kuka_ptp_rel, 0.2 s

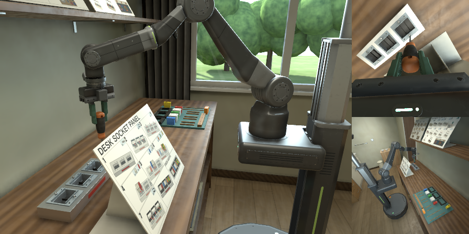R joints -27 54 53 0 73 -119, 669 238 235, 0 0 -100, -56 -83 0, 31. Torso joints 520. Base. Camera 216 1050 541, 20 -93 -32, -98 -21 0

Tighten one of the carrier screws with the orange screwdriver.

PTP_REL {A1 -0.27, A2 0.27, A3 -0.49, A4 -0.25, A5 0.46, A6 -1.62}
GRIP(21.4)
